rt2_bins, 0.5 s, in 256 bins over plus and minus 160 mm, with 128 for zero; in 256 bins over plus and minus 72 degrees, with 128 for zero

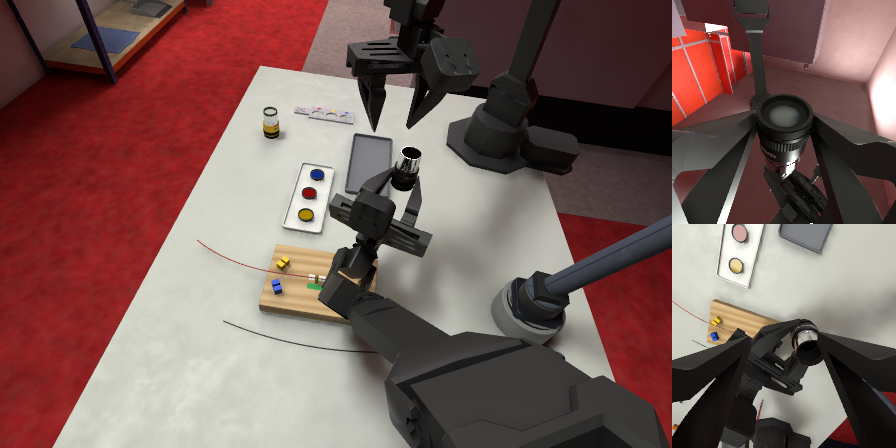R 287 -87 252, -1 6 -100, -85 -53 -2, 52. L 252 -74 172, -20 -94 30, 98 -21 0, 37. Camera 270 367 552, 11 -64 -76, -96 -27 9

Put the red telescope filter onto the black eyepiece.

0 182 107 81 128 126 156 76 128 128 128 128 128 128 151
